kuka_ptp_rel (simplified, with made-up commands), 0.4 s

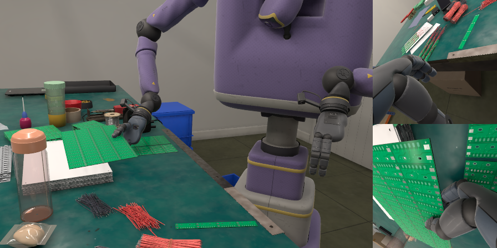R joints -18 61 -41 95 -74 -35 -45, 328 -447 816, 99 -1 12, 12 0 -99, 0, tips 17 34 105, 26 45 106, 7 45 106. L joints 24 35 -72 120 -5 -82 76, 334 121 854, 0 0 -100, -100 0 0, 83, tips 17 11 104, 26 -92 107, 7 -92 107. Torso joints 442. Camera 1093 103 1135, -89 -37 -28, -39 92 3

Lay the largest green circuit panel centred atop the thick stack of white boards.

R: PTP_REL {A1 5.25, A2 5.23, A3 -3.88, A4 1.32, A5 23.02, A6 7.34, A7 -15.49}
R: GRIP(0.3)
